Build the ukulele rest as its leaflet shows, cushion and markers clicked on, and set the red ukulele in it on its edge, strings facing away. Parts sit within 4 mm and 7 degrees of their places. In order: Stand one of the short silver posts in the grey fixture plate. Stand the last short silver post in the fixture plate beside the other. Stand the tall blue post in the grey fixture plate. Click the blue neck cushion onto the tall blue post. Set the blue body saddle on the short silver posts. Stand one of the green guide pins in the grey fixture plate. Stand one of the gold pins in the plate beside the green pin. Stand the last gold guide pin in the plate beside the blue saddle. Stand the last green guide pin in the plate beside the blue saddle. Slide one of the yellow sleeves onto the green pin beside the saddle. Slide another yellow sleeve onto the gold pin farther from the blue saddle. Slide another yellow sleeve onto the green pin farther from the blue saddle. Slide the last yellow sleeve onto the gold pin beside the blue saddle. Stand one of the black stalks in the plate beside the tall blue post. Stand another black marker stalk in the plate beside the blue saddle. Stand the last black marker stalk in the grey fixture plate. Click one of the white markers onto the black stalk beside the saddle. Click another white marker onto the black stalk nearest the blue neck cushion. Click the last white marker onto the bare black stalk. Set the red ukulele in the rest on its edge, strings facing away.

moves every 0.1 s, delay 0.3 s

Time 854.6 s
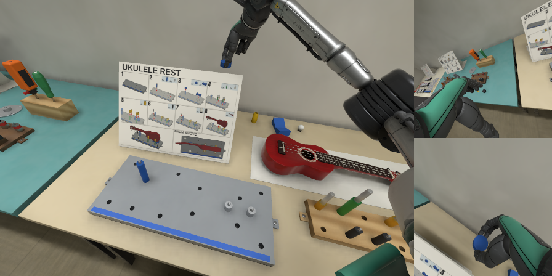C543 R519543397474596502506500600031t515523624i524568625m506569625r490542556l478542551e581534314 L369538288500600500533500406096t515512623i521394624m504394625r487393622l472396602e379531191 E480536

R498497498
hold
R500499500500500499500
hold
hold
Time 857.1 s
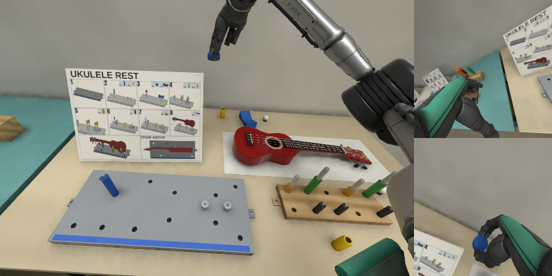C543 R506539383475597502506500600031t515523624i524568625m506569625r490542556l478542551e579534315 L369538288500600500533500406096t515512623i521394624m504394625r487393622l472396602e379531191 E480536

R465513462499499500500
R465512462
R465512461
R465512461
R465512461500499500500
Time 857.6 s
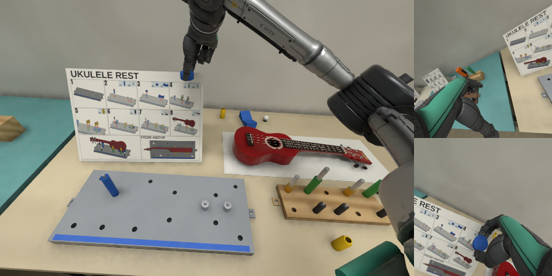C543 R487546363475597502506500600031t515523624i524568625m506569625r490542556l478542551e572536317 L369538288500600500533500406096t515512623i521394624m504394625r487393622l472396602e379531191 E480536

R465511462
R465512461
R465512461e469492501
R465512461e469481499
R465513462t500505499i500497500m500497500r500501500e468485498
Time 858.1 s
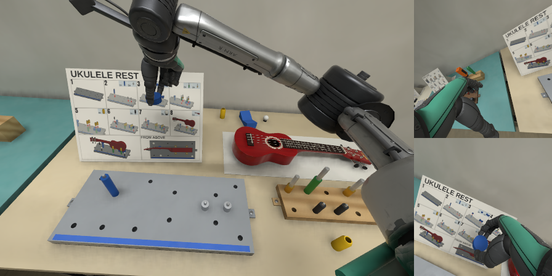C543 R467553342475597502505500600031t515523624i524568625m506569625r490542556l478542551e557537319 L369538288500600500533500406096t515512623i521394624m504394625r487393622l472396602e379531191 E480536

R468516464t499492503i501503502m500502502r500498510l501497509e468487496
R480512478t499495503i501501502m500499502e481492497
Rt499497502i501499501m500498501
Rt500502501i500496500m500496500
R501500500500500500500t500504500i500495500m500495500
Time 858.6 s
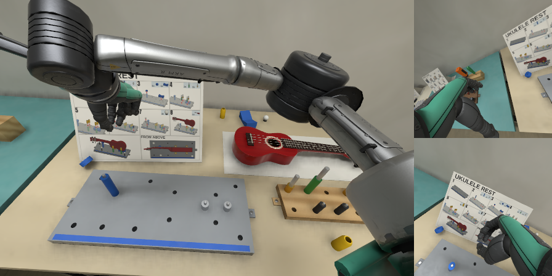C543 R449560322475597502505500600013t516534623i523561625m506563624r490540561l478540555e541530318 L370538288500600500533500406096t515512623i521394624m504394625r487393622l472396602e379531191 E480536

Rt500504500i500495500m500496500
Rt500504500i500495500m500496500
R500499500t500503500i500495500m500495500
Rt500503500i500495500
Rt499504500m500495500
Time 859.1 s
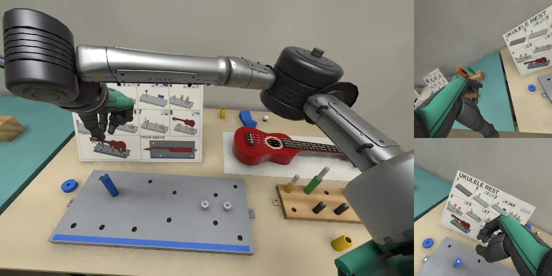C543 R448561321475597502505500600006t515536624i524556626m506557625r490540566l479539560e540530318 L369538288500600500533500406096t515512623i521394624m504394625r487393622l472396602e379531191 E480536

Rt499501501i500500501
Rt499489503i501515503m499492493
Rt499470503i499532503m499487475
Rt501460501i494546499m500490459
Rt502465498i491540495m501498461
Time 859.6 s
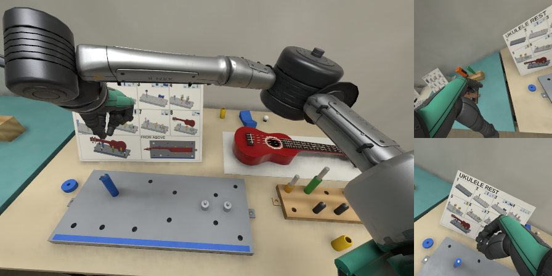C543 R448561321475597502505500600000t515539625i524553626m506551625r490540566l479539560e541530318 L369538288500600500533500406096t515512623i521394624m504394625r487393622l472396602e379531191 E480536

Rt501473495
Ri496510497
Rm500502496
Rm500502497
hold
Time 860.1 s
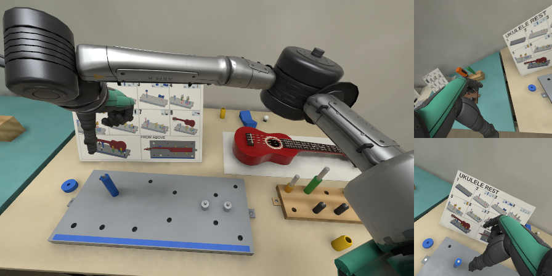C543 R448561321475597502505500600065t516493625i516604624m506542578r490540566l479539560e541530318 L369538288500600500533500406096t515512623i521394624m504394625r487393622l472396602e379531191 E480536

hold
hold
B500501502
B500506513
B500514528
B500523543
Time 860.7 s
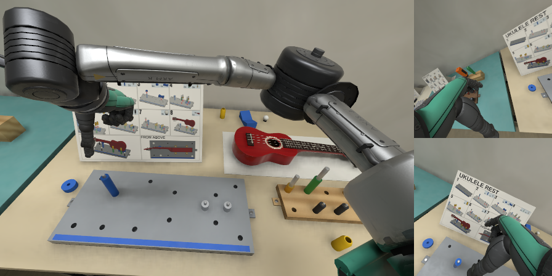C543 R448561321475597502505500600072t515488623i516606624m506544575r490540566l479539560e540530318 L369538288500600500533500406096t515512623i521394624m504394625r487393622l472396602e379531191 E480536

B499529555
B498533564
B498534568
B499534568
B499531563
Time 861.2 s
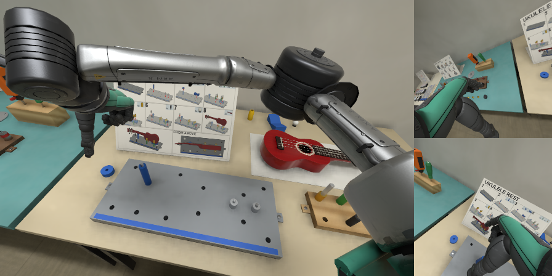C543 R448561321475597501505500600072t515488623i516606624m506544575r490540566l479539560e541530318 L370538288500600500533499406096t515512623i521394624m504394625r487393622l472396602e379531191 E480536

B499526553
B499520539
B500512524
hold
hold
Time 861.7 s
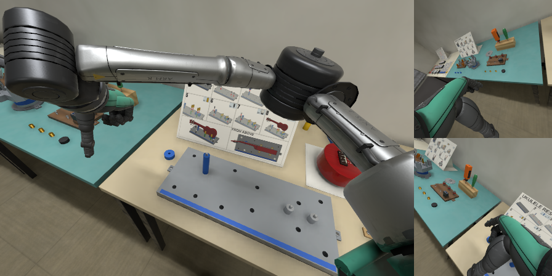C543 R449561321475597502505500600072t515488623i516606624m506544575r490540566l479539560e542530318 L370538288501600500533500406096t515512623i521394624m504394625r487393622l472396602e380531191 E480536

hold
hold
hold
hold
hold
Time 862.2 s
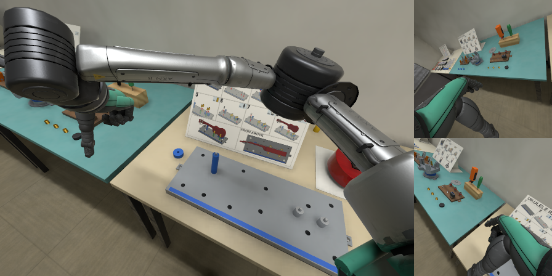C543 R448561321475597502505500600072t515488623i516606624m506544575r490540566l479539560e540530318 L369538288500600500533500406096t515512623i521394624m504394625r487393622l472396602e378531191 E480536

hold
hold
hold
hold
hold
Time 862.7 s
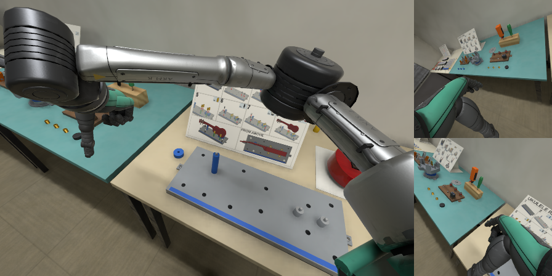C543 R448561321475597502505500600072t515488623i516606624m506544575r490540566l479539560e540530318 L369538288500600500533500406096t515512623i521394624m504394625r487393622l472396602e379531191 E480536

hold
hold
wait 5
R506507506501498497500t500504501i500499500
R511515513501497493500t500513502i500494502
R515521519502495488500t500517502i500489502
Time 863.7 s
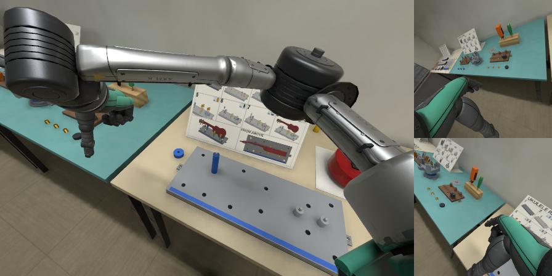C543 R448561321475597502505500600072t515488623i516606624m506544575r490540566l479539560e541530318 L369538288500600500533500406096t515512623i521394624m504394625r487393622l472396602e379531191 E480536

R518524521503493485500t500515501i500484501
R518523521503493484500t500511500
R516522520503493483500t500504499i500491499
R515522518504492483500t500503500
R514522518504492484500t500504500i500496500m500500499
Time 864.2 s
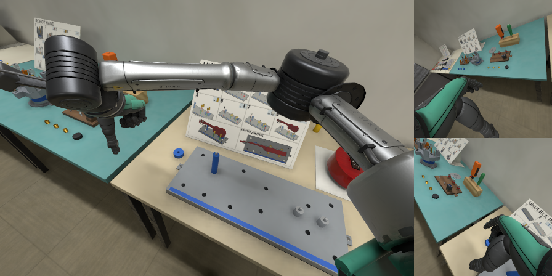C543 R456571330494600504496496600047t515505625i516591626m506544575r490540566l479539560e545531319 L369538288500600500533500406096t515512623i521394624m504394625r487393622l472396602e379531191 E480536

R514521518503493484500t499501500i499499500
R514521517503493483500i499499500
R515521517504493483500t500499500
R515522517504492484500m500500501
R515523518503492484500
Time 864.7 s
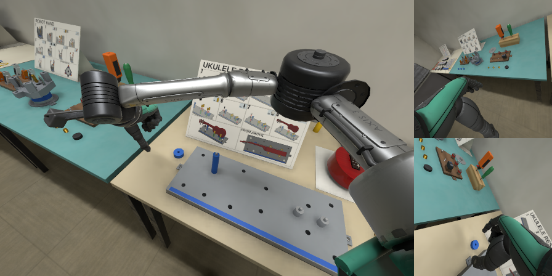C543 R465583340524596510480494598039t515510624i515584625m506544574r490540566l479539560e544531318 L369538288500600500533500406096t515512623i521394624m504394625r487393622l472396602e379531191 E480536

R516525518503493484500
R516529518503493484500
R515531517503493485500
R511528512503495489500
R506523506502497494500
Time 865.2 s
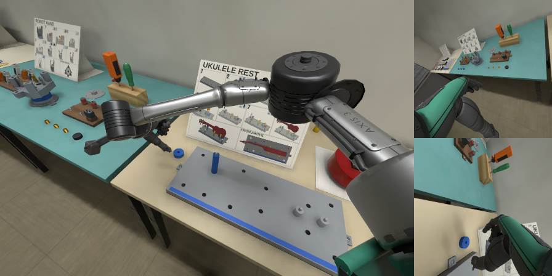C543 R475595351551584521466497594040t515509624i515584625m506544575r490540566l479539560e541533318 L369538288500600500533500406096t515512623i521394624m504394625r487393622l472396602e379531191 E480536

R503513502501498497500
hold
hold
hold
hold
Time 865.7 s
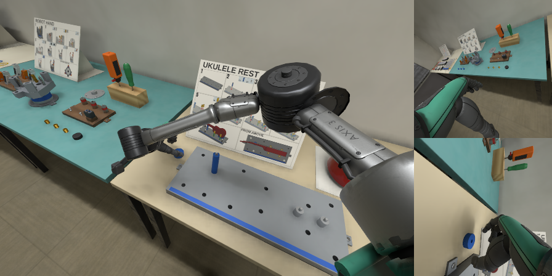C543 R480607356561574527459500591040t515509624i515584625m506544575r490540566l479539560e539537318 L370538288500600500533500406096t515512623i521394624m504394625r487393622l472396602e379531191 E480536

hold
R499499500
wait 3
R500510499t500504500i500494500
R500519499
R501518499t500504500
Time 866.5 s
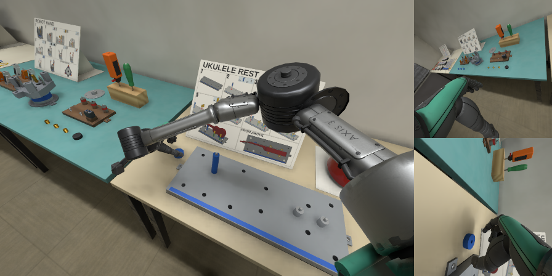C543 R479606356561574528459500591040t515509624i515584625m506544575r490540566l479539560e539536318 L369538288500600500533500406096t515512623i521394624m504394625r487393622l472396602e379531191 E480536

R501513500t500504500i500495500
R500507500i500495500
R500502500t500503500i500495500
Rt500504500i500495500
Rt500504500i500495500
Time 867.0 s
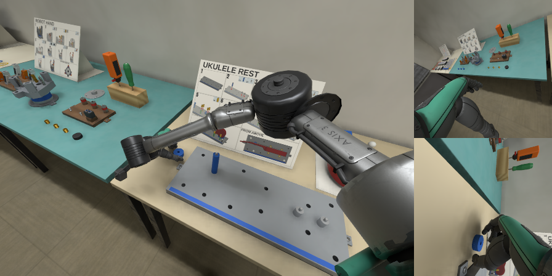C543 R479614355561574527459500591030t515515624i515576625m506544575r490540566l479539560e537540317 L369538288500600500533500406096t515512623i521394624m504394625r487393622l472396602e379531191 E480536

Rt500504500
Rt500505500i500495500
Rt500505500i500495500
Rt500501500i500499500
Rt500506499i501494499m500500498r500500499l500500499
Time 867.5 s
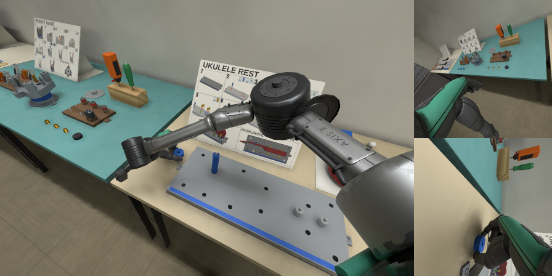C543 R479614356561574528459500591022t515520625i515570626m506544575r490540566l479539560e537540317 L369538288500600500533500406096t515512623i521394624m504394625r487393622l472396602e379531191 E480536

Rt501511497i502489497m500500497r500500497l501500497
Rt501515497i502486496
Rm500500497r500500497
Rt501515497i501485496m500500497r500500497l501500497
Rm500500497
R500499500m500500497r500500497
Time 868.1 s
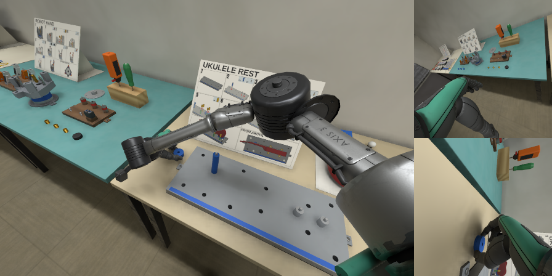C543 R479614356561574528459500591020t515521624i516569625m506544572r490540563l479539557e537540317 L369538288500600500533500406096t515512623i521394624m504394625r487393622l472396602e379531191 E480536

R500494500499501503500i502486497m500500497r500501497l500500498e507500501
R501489500497501506500
R502488500495500510500m500500497r500501497l500501498
R502489501494500514500
R502489501493500516500m500500497r500501498
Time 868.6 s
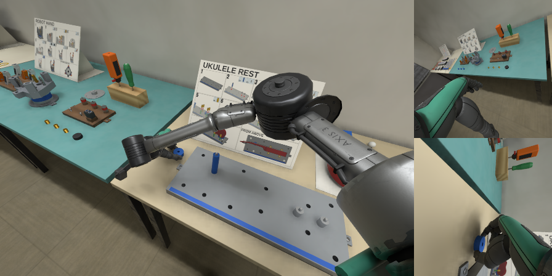C543 R479612356558577526460500591020t515521624i515569625m506544567r490540559l479539554e540540318 L369538288500600500533500406096t515512623i521394624m504394625r487393622l472396602e379531191 E480536

R502490501492500516500m500501498l500501499
R502491502492500516500
R502492502492500517500
R501493502492501517500r500502499l500501499
R500494502492501516500
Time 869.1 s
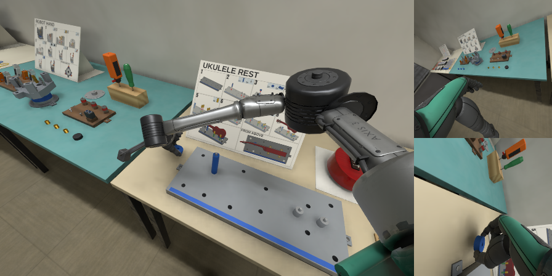C543 R479608356534593515459500591020t515521624i515569625m506545563r490541557l478541552e555538319 L369538288500600500533500406096t515512623i521394624m504394625r487393622l472396602e379531191 E480536

R499495502492500516500
R499496502493500517500
R498496502493500517500
R498497503492500517500
R498499503492500516500
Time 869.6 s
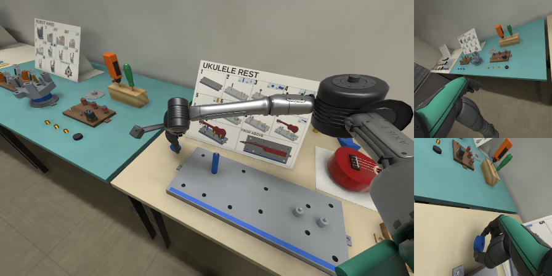C543 R478605356503600501459500591021t515521624i515569625m506545563r490543556l478542551e570540318 L369538288500600500533500406096t515512623i521394624m504394625r487393622l472396602e379531191 E480536

R497499504493500516500
R497500503492500517500
R497500503492501517500
R497501503493501517500
R497502503493500517500
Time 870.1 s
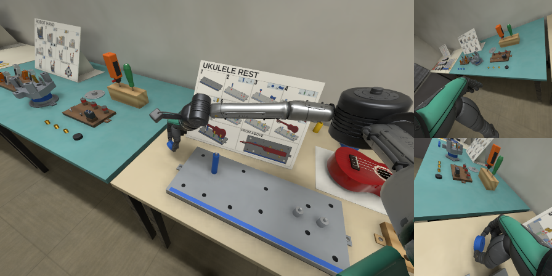C543 R475604358472595487459501591021t515521624i515569625m506545563r490543556l478542551e579544314 L369538288500600500533500406096t515512623i521394624m504394625r487393622l472396602e379531191 E480536

R497505503492500516500
R497506503492500516500
R498507502493500516500
R499509501493500515500
R500511501495501511500
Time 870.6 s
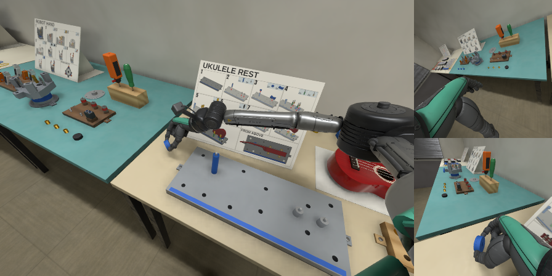C543 R472605359445580474459501591021t515521624i515569625m506545563r490543556l478542551e583550312 L369538288500600500533500406096t515512623i521394624m504394625r487393622l472396602e379531191 E480536

R500511501497501507500
R500506500
R500502500500500501500
hold
hold
